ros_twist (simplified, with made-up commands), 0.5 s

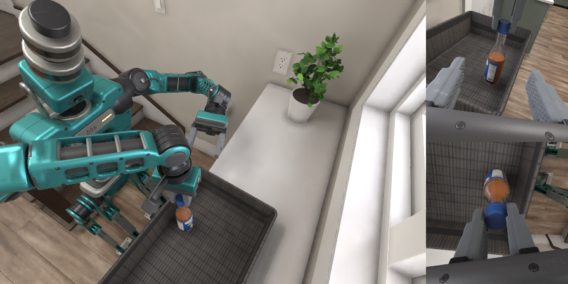R 433 -41 1082, 0 0 -100, -97 -26 0, 26. L 400 119 1078, 24 -95 -21, -97 -25 1, 78. Camera 620 -225 1606, -30 56 -77, 87 49 1

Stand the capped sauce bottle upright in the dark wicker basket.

right_twist: {linear: {x: -0.001, y: 0.000, z: -0.015}, angular: {x: 0.00, y: 0.00, z: 0.00}}
right_gripper: {position: 0.000}
left_twist: {linear: {x: 0.000, y: 0.000, z: 0.000}, angular: {x: 0.00, y: 0.00, z: 0.00}}
left_gripper: {position: 0.078}
